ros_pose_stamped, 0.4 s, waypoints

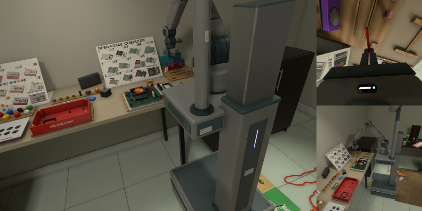R 565 6 99, 0 0 -100, -92 -38 0, 5. Base. Camera -582 492 544, 81 -25 -52, -35 -93 -11
pose: {position: {x: 0.5653, y: 0.0059, z: 0.0986}, orientation: {x: 0.831, y: -0.556, z: 0.002, w: 0.001}}
gripper: {position: 0.0049}
base: {forward: 0.0000, left: 0.0000, turn_left: 0.000}

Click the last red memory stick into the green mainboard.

pose: {position: {x: 0.4967, y: 0.0827, z: 0.1006}, orientation: {x: 0.929, y: -0.369, z: -0.001, w: 0.002}}
gripper: {position: 0.0000}
